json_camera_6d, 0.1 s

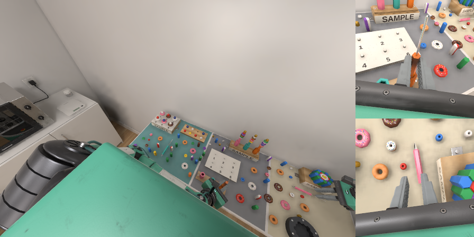R 737 390 617, -37 45 82, 48 -66 58, 22. L 242 337 609, 78 -6 63, 51 64 -58, 13. Base. Camera 791, 0 -67 -75
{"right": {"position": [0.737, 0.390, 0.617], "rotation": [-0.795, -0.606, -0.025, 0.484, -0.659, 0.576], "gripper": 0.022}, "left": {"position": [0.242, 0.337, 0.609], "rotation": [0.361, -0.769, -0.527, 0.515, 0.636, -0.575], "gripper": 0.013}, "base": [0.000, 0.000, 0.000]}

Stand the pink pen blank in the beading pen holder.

{"right": {"position": [0.737, 0.392, 0.620], "rotation": [-0.797, -0.603, -0.025, 0.484, -0.662, 0.572], "gripper": 0.022}, "left": {"position": [0.242, 0.337, 0.609], "rotation": [0.361, -0.769, -0.527, 0.515, 0.636, -0.575], "gripper": 0.006}, "base": [0.000, 0.000, 0.000]}
